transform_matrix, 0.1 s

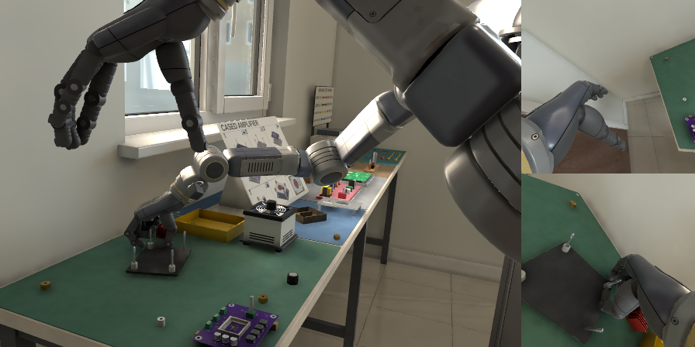R 653 -196 5, 9 -1 -100, 98 15 9, 11, tips 18 29 106, 18 65 108, 6 44 73, -10 40 65, -22 40 57. L 528 302 327, 0 0 -100, -100 0 0, 96, tips 15 12 123, 21 -106 124, 4 -106 125, -13 -107 122, -28 -104 102. Base. Camera 403 720 386, 1 -98 -21, -100 -2 5
right matrix: -0.151 0.985 0.089 0.653 0.988 0.153 -0.014 -0.196 -0.027 0.086 -0.996 0.005; gripper: 0.011; thumb: 0.018 0.029 0.106; index: 0.018 0.065 0.108; middle: 0.006 0.044 0.073; ring: -0.010 0.040 0.065; little: -0.022 0.040 0.057
left matrix: 0.000 -1.000 -0.002 0.528 -1.000 0.000 -0.001 0.302 0.001 0.002 -1.000 0.327; gripper: 0.096; thumb: 0.015 0.012 0.123; index: 0.021 -0.106 0.124; middle: 0.004 -0.106 0.125; ring: -0.013 -0.107 0.122; little: -0.028 -0.104 0.102
base: 0.000 0.000 0.000

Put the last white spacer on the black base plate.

right matrix: -0.151 0.985 0.089 0.653 0.988 0.153 -0.013 -0.196 -0.027 0.086 -0.996 0.020; index: 0.018 0.065 0.107; middle: 0.006 0.044 0.074; ring: -0.010 0.040 0.066; little: -0.022 0.040 0.058
left matrix: 0.000 -1.000 -0.003 0.528 -1.000 0.000 -0.001 0.302 0.001 0.003 -1.000 0.327
